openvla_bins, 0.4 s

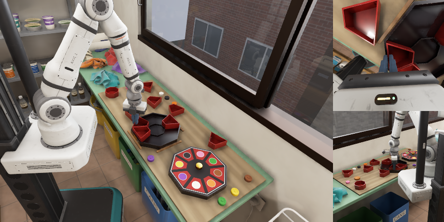R -164 54 1109, -6 80 60, 98 17 -13, 4. Base. Camera 1601, 6 -79 -61

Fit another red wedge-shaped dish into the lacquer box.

128 124 125 128 128 128 30 128 128 128
